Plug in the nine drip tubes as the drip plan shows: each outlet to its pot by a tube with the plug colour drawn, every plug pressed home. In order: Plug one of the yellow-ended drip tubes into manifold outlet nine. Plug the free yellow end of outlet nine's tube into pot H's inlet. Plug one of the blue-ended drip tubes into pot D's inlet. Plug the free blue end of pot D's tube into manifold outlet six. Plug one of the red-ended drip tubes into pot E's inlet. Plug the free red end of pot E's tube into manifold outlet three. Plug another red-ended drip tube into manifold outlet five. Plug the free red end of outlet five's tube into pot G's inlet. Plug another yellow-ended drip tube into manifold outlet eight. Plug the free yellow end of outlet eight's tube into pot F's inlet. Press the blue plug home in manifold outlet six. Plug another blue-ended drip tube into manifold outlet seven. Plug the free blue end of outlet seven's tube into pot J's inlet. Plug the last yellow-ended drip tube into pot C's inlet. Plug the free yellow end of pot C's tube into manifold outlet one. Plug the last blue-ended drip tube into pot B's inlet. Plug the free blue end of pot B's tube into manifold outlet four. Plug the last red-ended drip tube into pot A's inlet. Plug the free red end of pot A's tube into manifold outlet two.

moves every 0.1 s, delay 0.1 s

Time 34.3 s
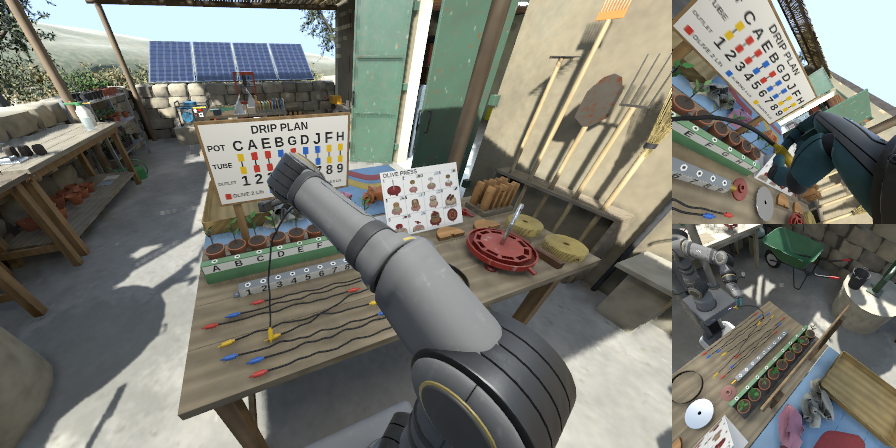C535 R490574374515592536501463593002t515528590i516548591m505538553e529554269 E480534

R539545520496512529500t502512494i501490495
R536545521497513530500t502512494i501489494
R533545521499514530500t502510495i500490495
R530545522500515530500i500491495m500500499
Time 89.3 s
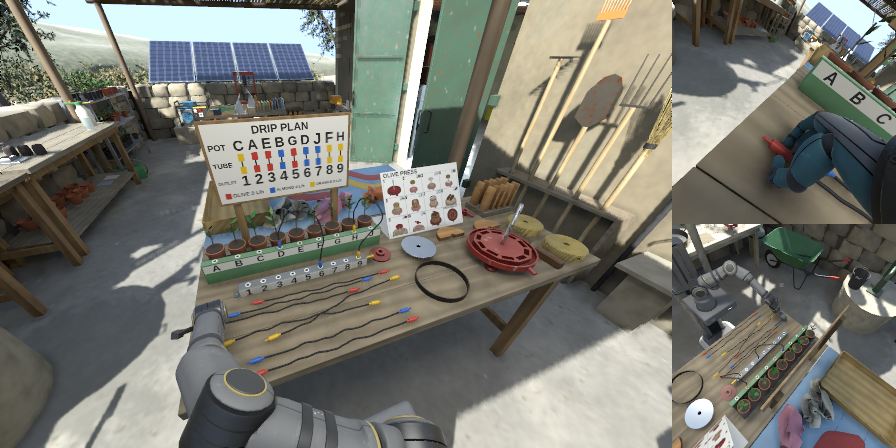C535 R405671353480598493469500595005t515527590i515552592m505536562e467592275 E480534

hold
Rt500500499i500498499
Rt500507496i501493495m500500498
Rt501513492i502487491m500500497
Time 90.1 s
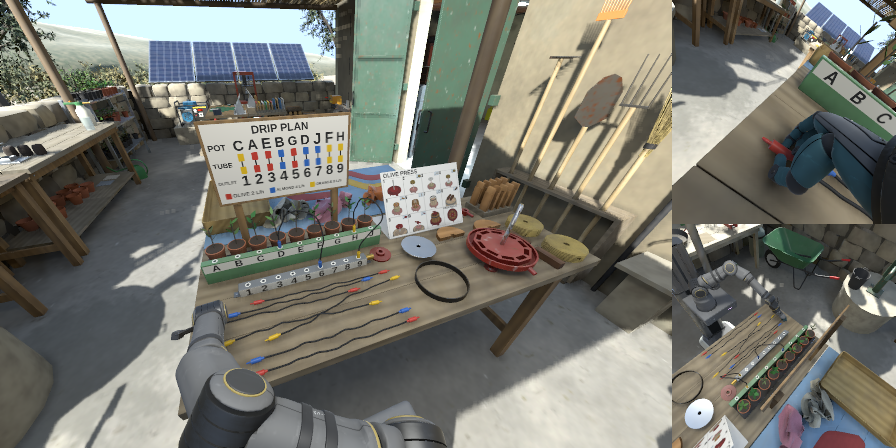C535 R405671353481598493469500595001t515529589i515548591m505536559e467592275 E480534

R503475502506495500500m500500497
R508464504509493499500
R520456510514490496500m500500497
R533453517519489493500
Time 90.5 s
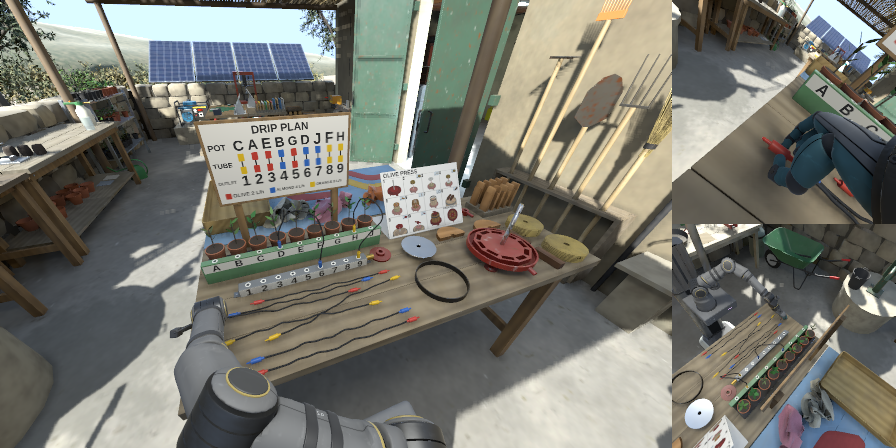C535 R406663354481598499464494593002t515528590i515548591m505536556e469588273 E480534

R545453524522489490500
R554454529525489487500m500501498
R559455532525489485500t501507497i501493496
R560457532526490484500t501509496i502491495
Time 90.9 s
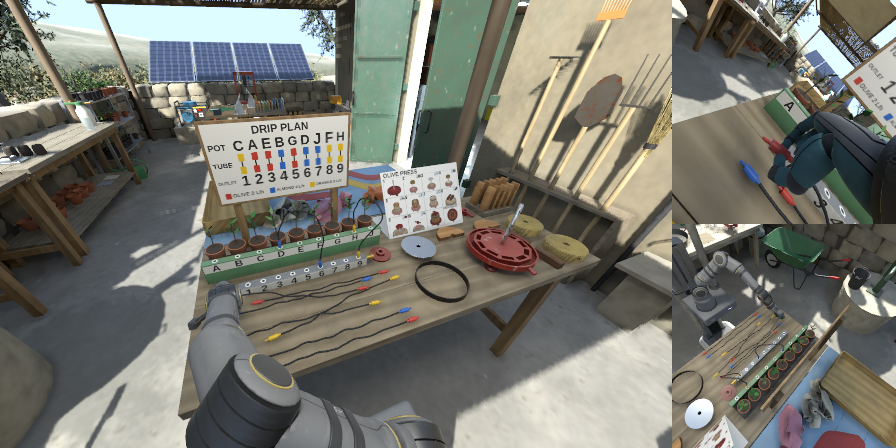C535 R420649362490597521452477584002t515528590i515548591m505537553e477577272 E480534

R559463533525491482500t501511495i502490494
R556470533524492480500t502512494i503489493
R553479535523493478500t502511495i502489494
R551487536522494476500t501506498i501494497
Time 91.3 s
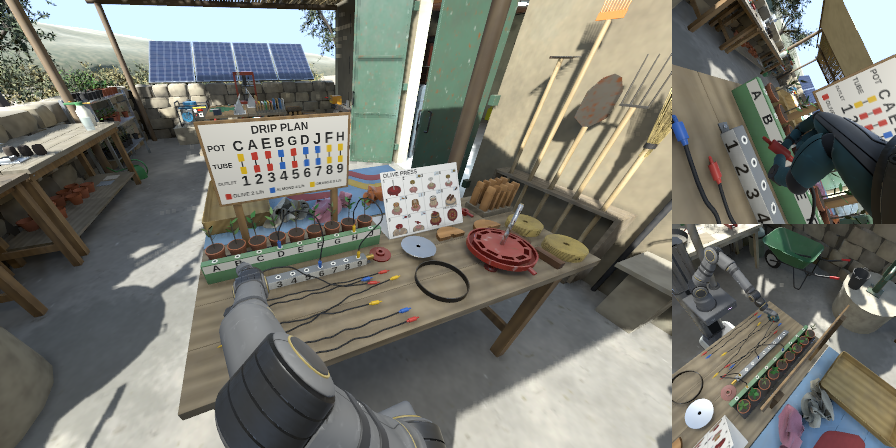C535 R438637373505589546438466571002t515528590i515548591m505537553e486568272 E480534

R549492537521495475500t501507497
R548495537520495473500t500506498e495505512
R548496537519496472500t501508496i502492496
R546497538519496472500t501507497i502493496
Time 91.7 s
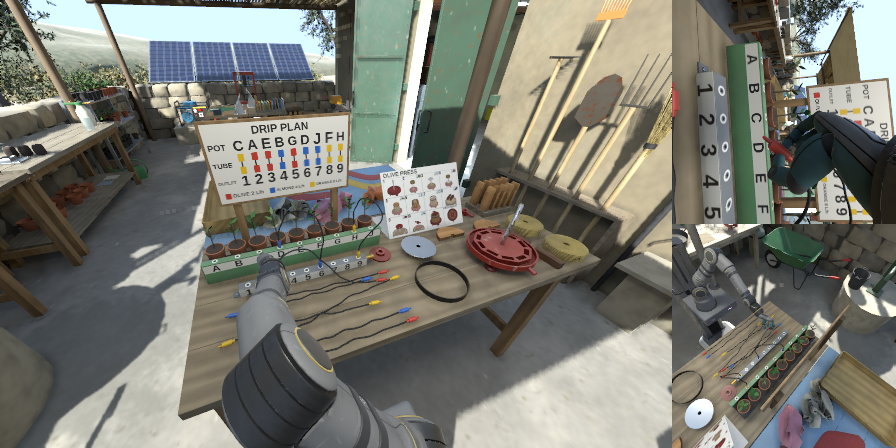C535 R454634385523572565425470559002t515528590i515548591m505537553e486568275 E480534

R540499541518496473500i501493496
R531501544517495474500t501506497
R518503549516495477500t501507497
R507505552515495480500t501509496i502492495
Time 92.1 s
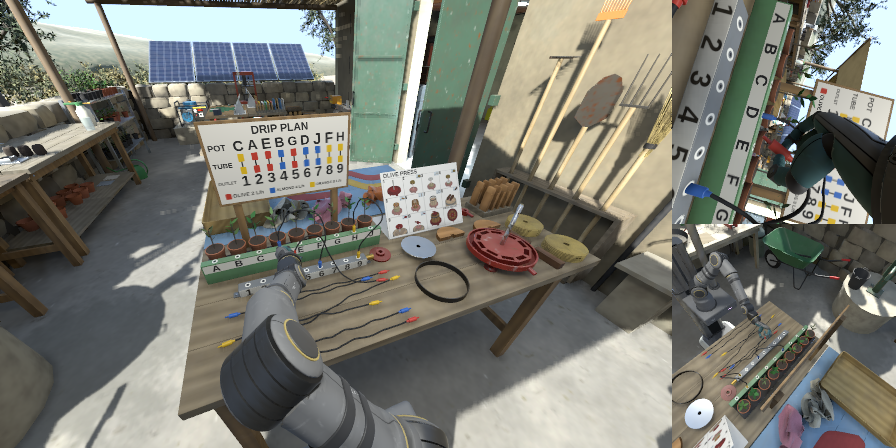C535 R466633398538549579416483551002t515528590i515548591m505537553e482572280 E480534

R499507554514494482500t501511495i502490494
R495509555513494484500t501512494i502489494
R495509554513493485500t501514493i502487493
R495509551512493486500t501515492i502486491
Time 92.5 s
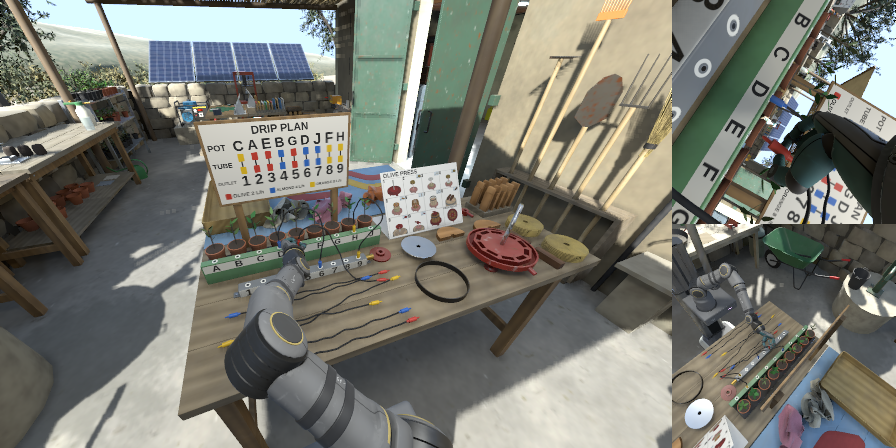C535 R467634415541528587411493544002t516528590i517548591m505537553e476585291 E480534

R495508542510494489500t502515492
R496506531508495492500t502516491i502485490
R498503518t502516492
R499501509t502514493i502486492
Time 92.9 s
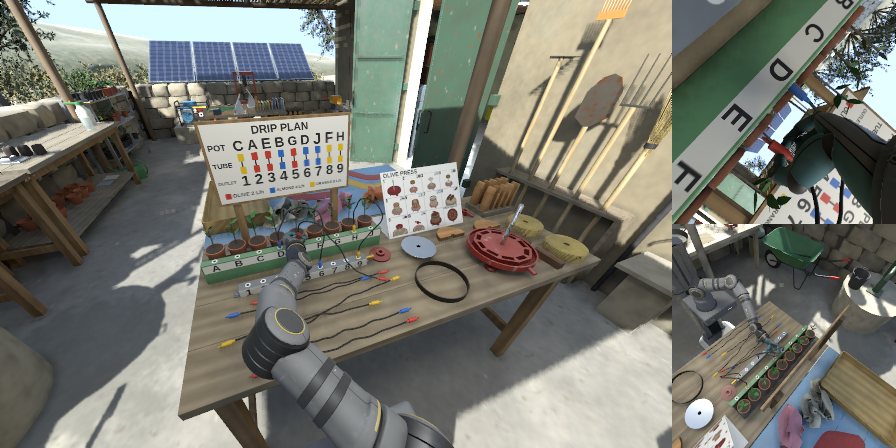C535 R465636428538514591408500538001t515529589i516548591m505537553e475597302 E480534

Rt502510496i502490495
Rt501507498i501493497
Rt501507497
Ri499492495
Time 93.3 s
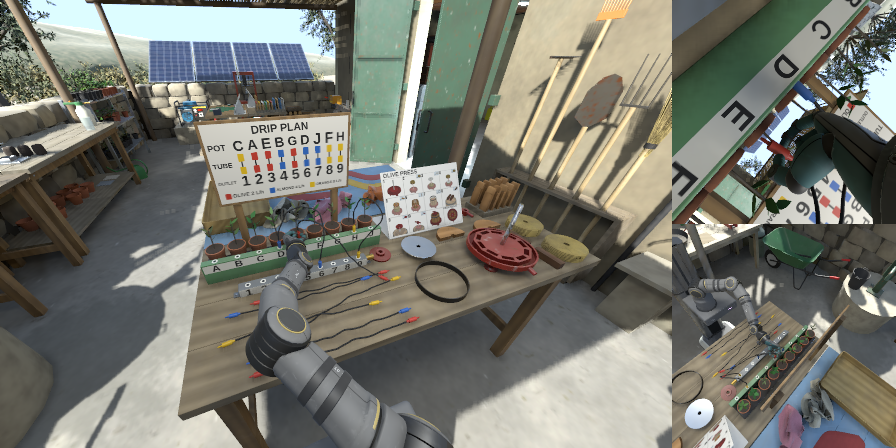C535 R465636429537512592407500537002t515528590i517548592m505537553e475599304 E480534

hold
hold
hold
hold
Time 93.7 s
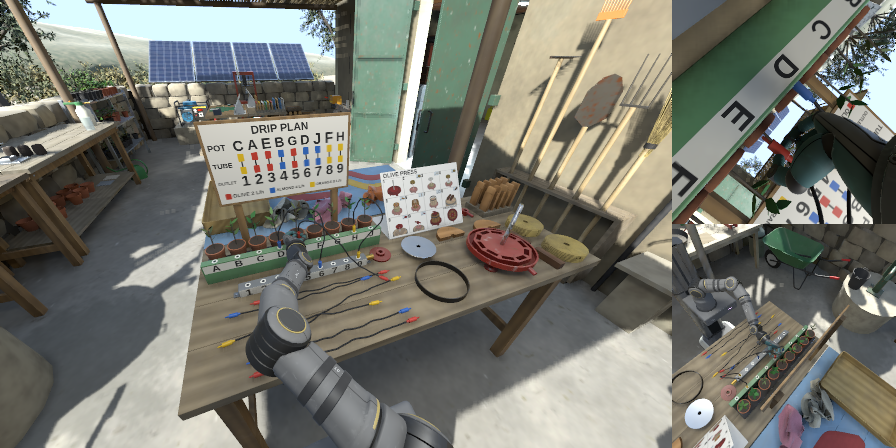C535 R464636429537512592407500537002t516528590i516548592m505537553e475599304 E480534

hold
hold
hold
hold
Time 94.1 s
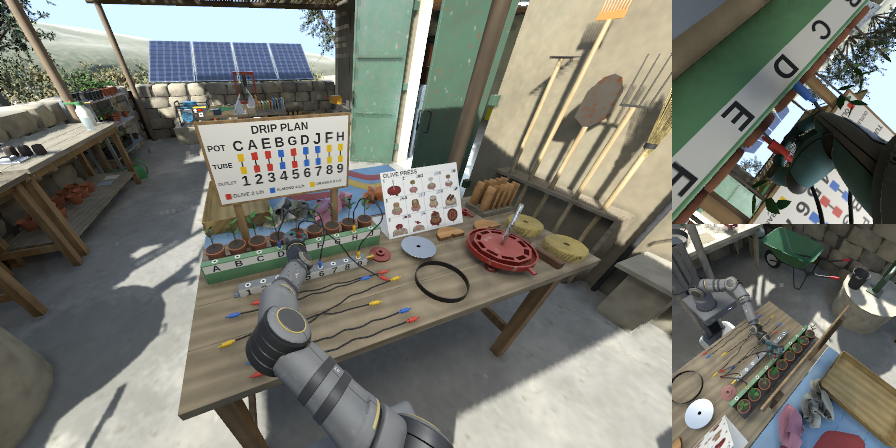C535 R464636429537512592407500537002t516528590i516548592m505537553e475599304 E480534

hold
hold
hold
hold
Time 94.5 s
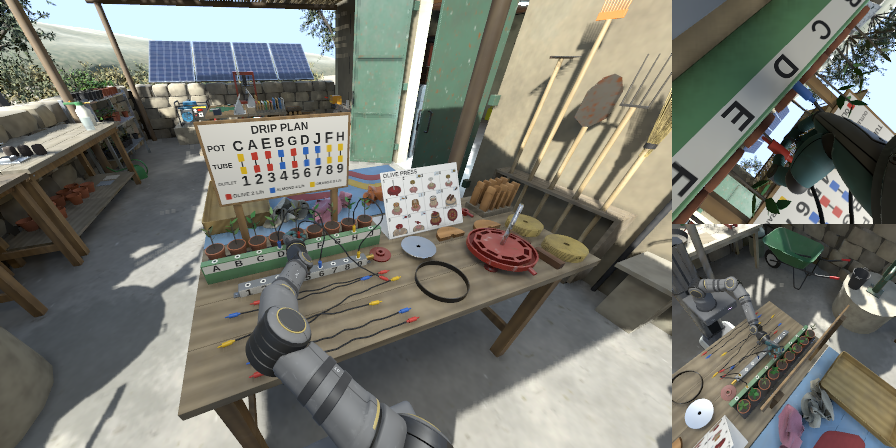C535 R464636429537512592407500537002t516528590i516548592m505537553e475599304 E480534

hold
hold
hold
hold
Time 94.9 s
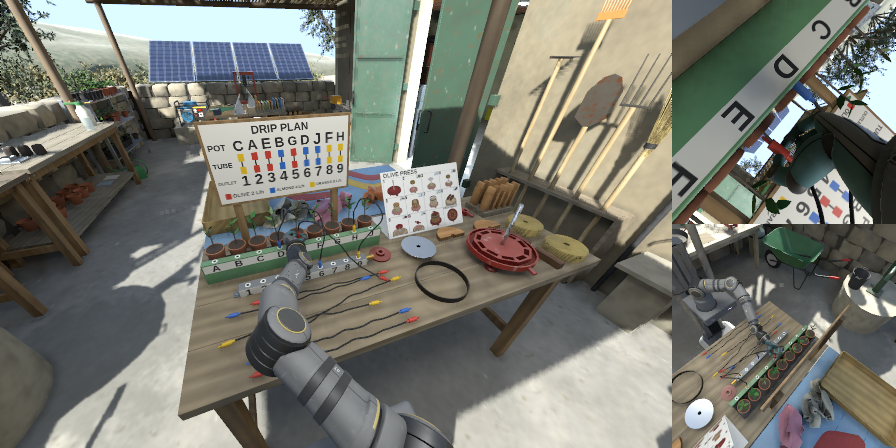C535 R464636429537512592407500537002t516528590i516548592m505537553e475599304 E480534

hold
R501500500
R501502500498500501500
R501504500497500501500
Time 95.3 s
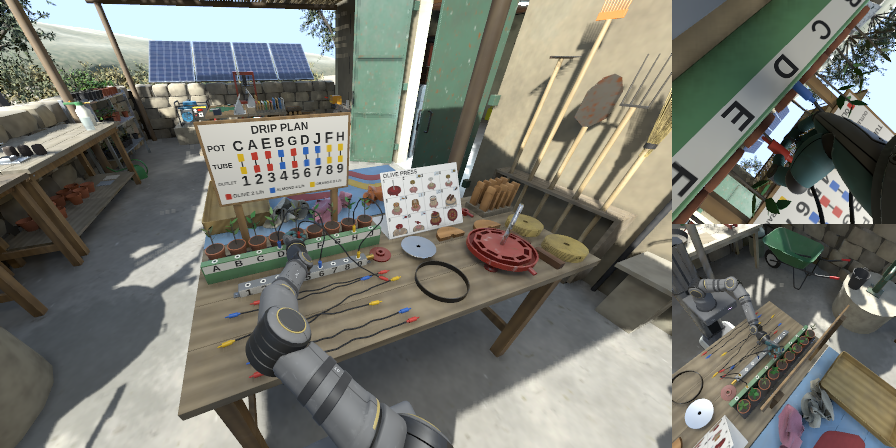C535 R464636429537512592407500537002t516528590i516548592m505537553e475599304 E480534

R501505500496500501500
R500506500496500501500
R500506500
R501506500
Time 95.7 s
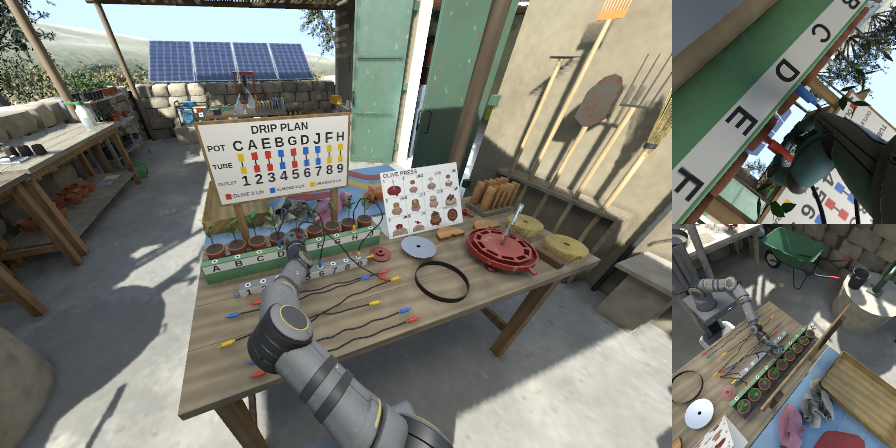C535 R464638429537516591407500537002t516528590i516548592m505537553e476598304 E480534

R501506500
R501506500
R501507500
R501506500
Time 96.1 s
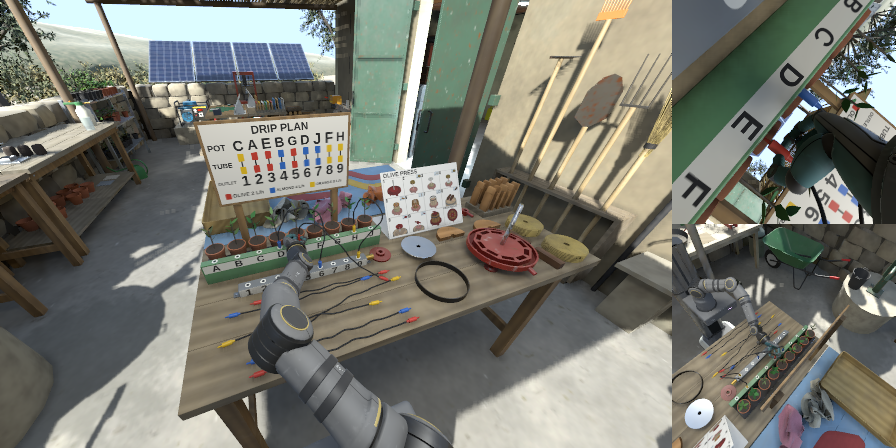C535 R464640429537517591407500537002t516528590i516548592m505537553e476599305 E480534

Rt502509497
Rt502510495i501490494
Rt502512494i502489493
Rt502514493i503487492
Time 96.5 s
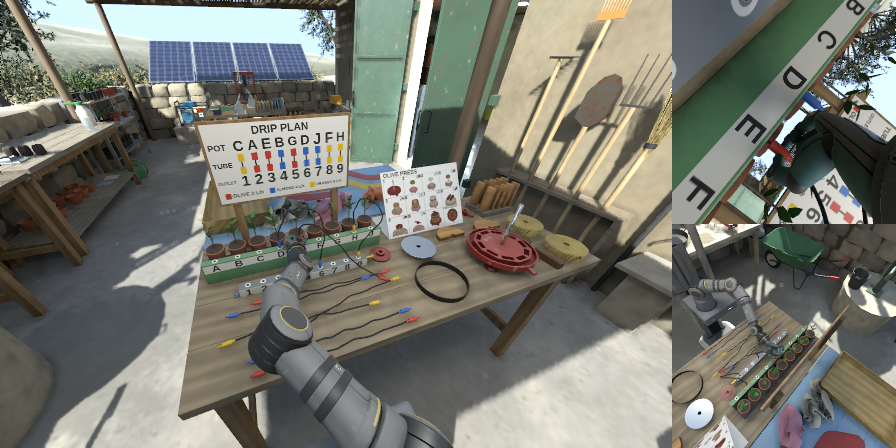C535 R464641429537517591407500537002t516528590i515548591m505537553e476600305 E480534

Rt502515492i503486491
Rt502517491i503485490
hold
R500503501i503485490
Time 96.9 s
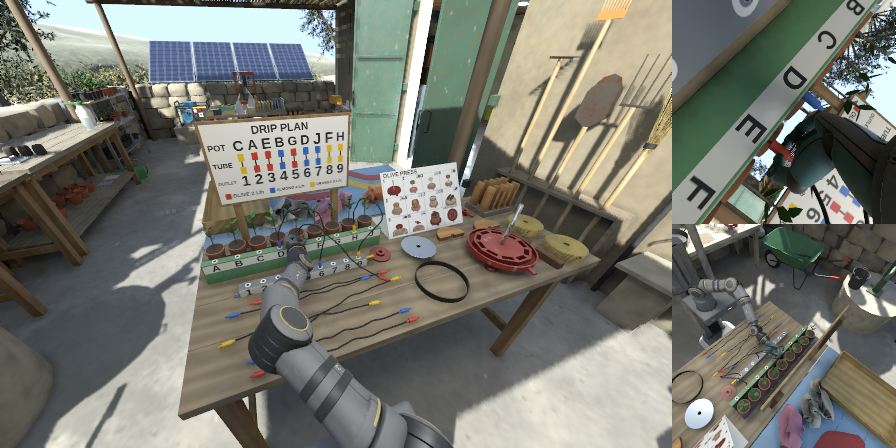C535 R464641429537517591407500537001t516529590i516548591m505537553e476600305 E480534

R500505501
R500507501
R501508500
R501510500
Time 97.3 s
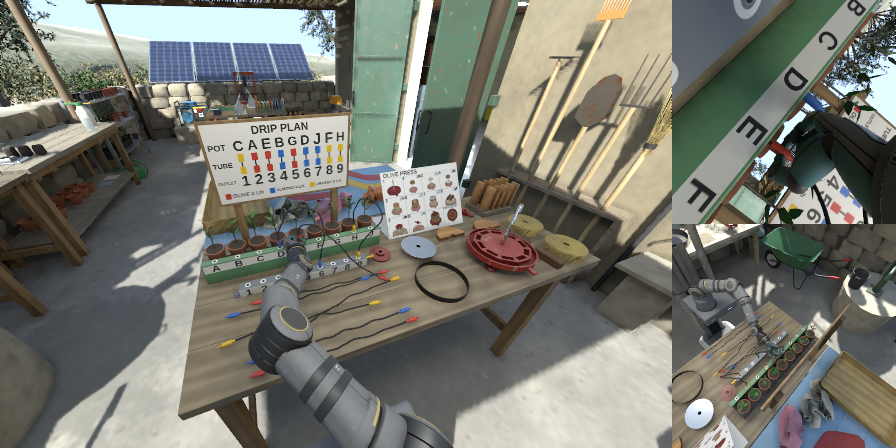C535 R464642430537517591407500537001t515529590i516548591m505537553e476601305 E480534

R501511500
R501513501
R501512501
hold
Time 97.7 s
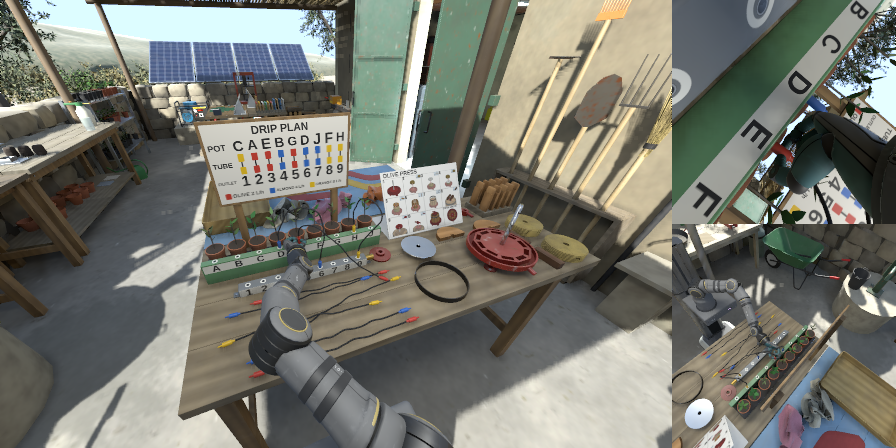C535 R464643430537517592407500537001t514529590i516548591m505537553e475602306 E480534

hold
hold
Rt504515491
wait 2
R501507500t503510496i502490495
R501505500t501502499i500498499
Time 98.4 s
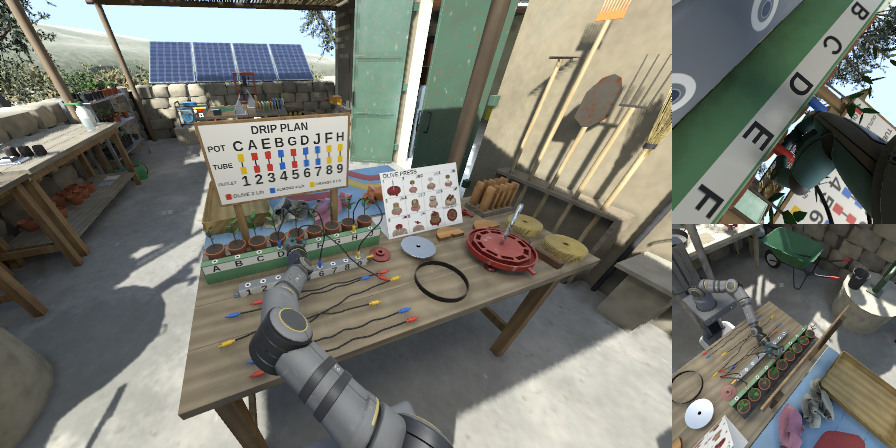C535 R464644430537517592407499537001t512529589i516548591m505537553e475602306 E480534

R501504501t500499500i499500500
R501502500t501499500i499501500
R500499497t501498500i499502499
R498498491t501498500i500502499
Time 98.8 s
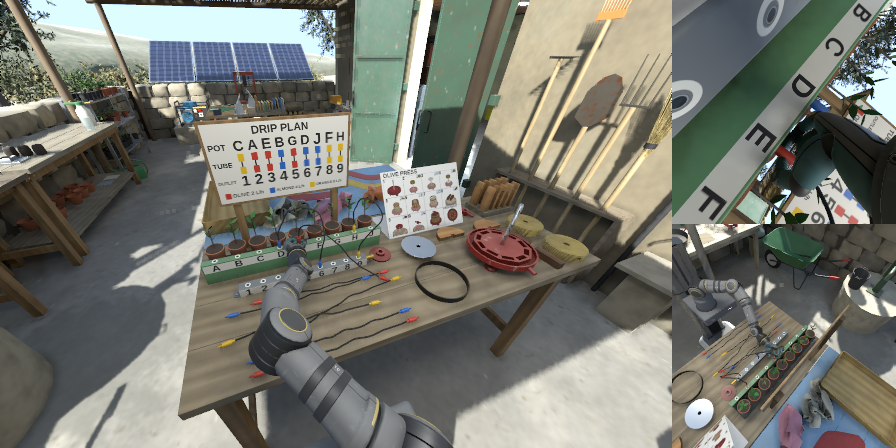C535 R464644429537517591407500537004t511527590i515550592m505537553e475602305 E480534

R498496479499501501500t501494501i499507499m500499503
R500493465497503502500t501495501m500499506
R505489449494506503500t502498500i499505500m500499507
R511486437492508504500t502500500
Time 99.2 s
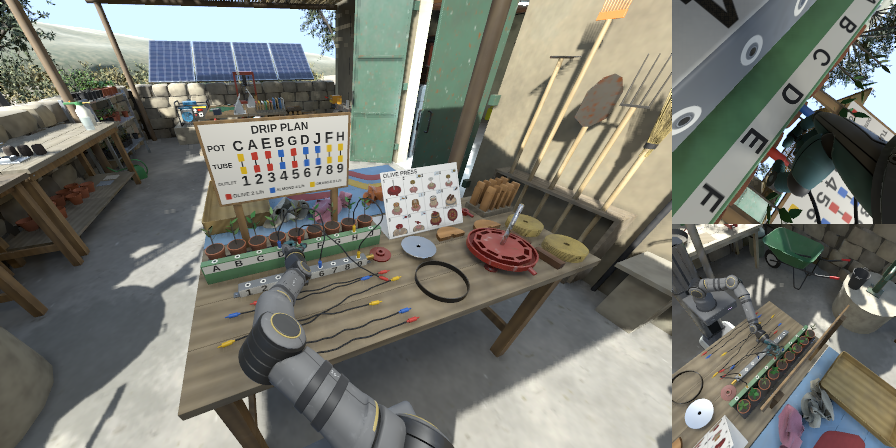C535 R464643422538519591408500539012t512522591i515556591m505536556e473599301 E480534

R519486433489510505500m500500504
R528487436486513507500
R541492449481517510500m500500502
R553495463478521514500
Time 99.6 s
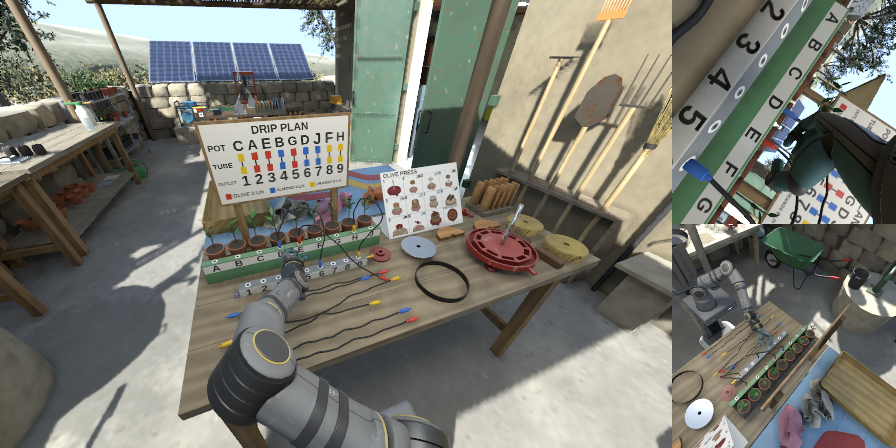C535 R470639402546531583412500548012t514522591i514557591m505536561e473586285 E480534

R564498477476524517500
R571500485475526520500
R574501489475526523500
R576502491476526525500
